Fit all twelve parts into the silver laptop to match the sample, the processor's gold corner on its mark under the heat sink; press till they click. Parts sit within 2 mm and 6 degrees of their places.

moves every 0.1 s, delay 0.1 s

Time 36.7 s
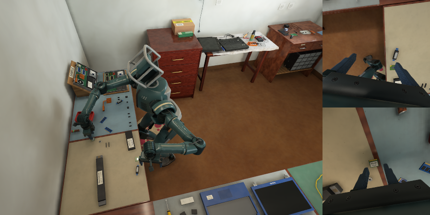C549 R375802435500600501488499599042e392742507 L492775367500600500401500510110e562743383

hold
hold
hold
hold
R500500501
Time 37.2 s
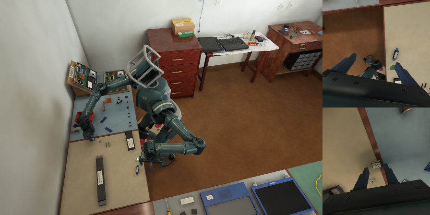C549 R374803435500600501489499599042e391742508 L492775367500600500401500510110e562743383

hold
R500500501
hold
hold
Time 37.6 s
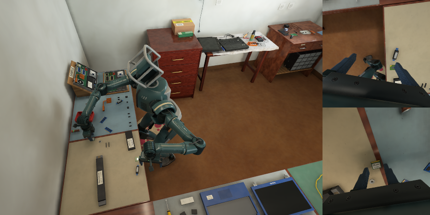C549 R374803435500600501489499599042e391742508 L492775367500600500401500510110e562743383

R500501500
R499508500500499500500
R499516499
R499516499500499500500
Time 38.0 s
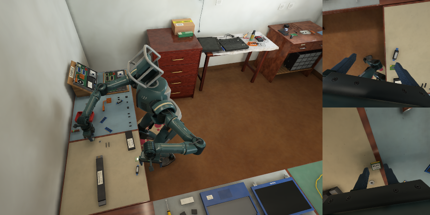C549 R374806435500600501488499599042e391744508 L492775367500600500401500510110e562743383

R499510500
R500505500
hold
R500501500500500500485
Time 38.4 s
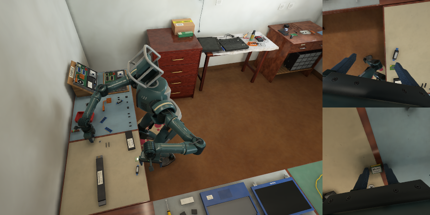C549 R374809435500600501487499599042e392745507 L492775367500600500401500510110e562743383

hold
hold
hold
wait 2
R500483508
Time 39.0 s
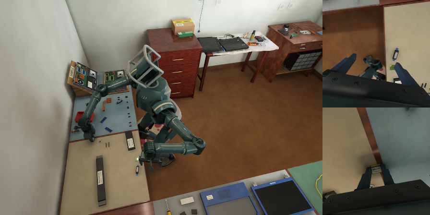C549 R374809435500600500487500599029e392745507 L492775367500600500401500510110e562743383

R499467518
R497467537500499500500
R497480555
R496490566
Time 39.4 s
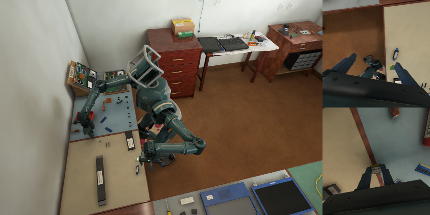C549 R373798447499600501486499599029e385738524 L492775367500600501401500510110e562743383

R497496567500499500500
R498499567
R497500567
R497501568501499499500e509497565
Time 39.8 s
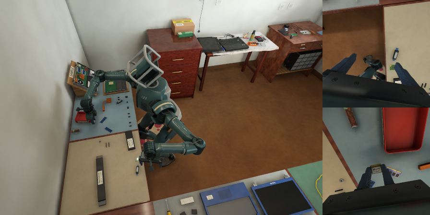C549 R371796475499600500486500599029e382738553 L492775367500600501401500510110e562743383

R497501568
R497500567500499499500
R497500567500499500500
R497501568501499500500
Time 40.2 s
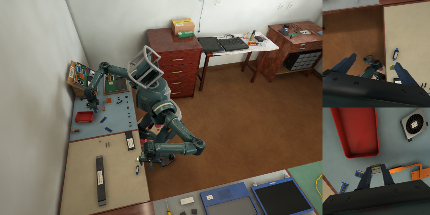C549 R370796504500600500484500599029e391738580 L492775367500600501401500510110e561744383

R497500567501499500500
R497500566
R497500566500499500500e540503543
R497500567
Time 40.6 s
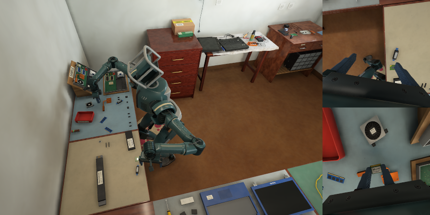C549 R368796533499600500483500599029e407741602 L492775367500600501401500510110e561744383

R497500567501499499500
R497501566501499499500
R496500566
R497500567500499500500
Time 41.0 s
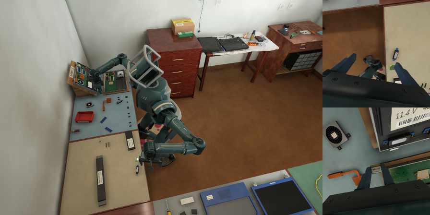C549 R367796562500600500482500598029e424742614 L492775367500600501401500510110e562743383

R497500566e531506513
R497500566501499500500e526507509
R497500566e521506507
R497500566501499501500e516503505
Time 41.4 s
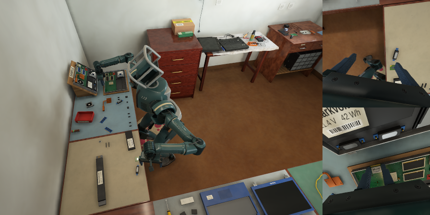C549 R365796591501600500480500598029e436745619 L492775367500600500401500510110e561743383

R496501566500498501500e511502503
R496502566e503501501
R497505563501499500500
R497511550
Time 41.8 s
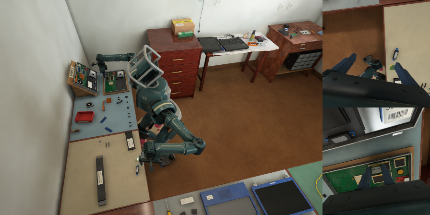C549 R364796620500600499479501598029e439745620 L492775367500600500401500510110e562743383

R497515535
R498511518
hold
hold
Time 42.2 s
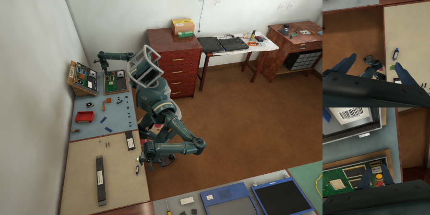C549 R363801633500600500478500598029e437745619 L492775367500600500401500510110e562743383

hold
hold
hold
R500502500
R500505500
